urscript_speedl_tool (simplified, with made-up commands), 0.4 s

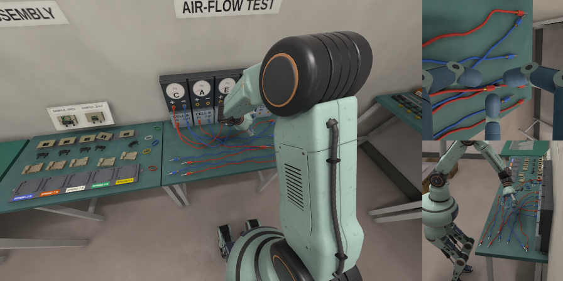R 206 557 504, 57 72 40, 81 -42 -41, 27, tips 0 -21 133, 18 11 133, -19 11 133. Base. Head -10 54. Camera 693, 0 81 59, 100 0 0

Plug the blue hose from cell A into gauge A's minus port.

speedl(in_tool([0.043, 0.121, 0.168, -0.21, -0.31, 0.60]), a=5)
rq_move(207)
set_thumb([0.000, 0.000, 0.000])
set_index([0.000, 0.000, 0.000])
set_middle([0.000, 0.000, 0.000])
set_base([0.000, 0.000, 0.000])
set_head([0.00, 0.00])
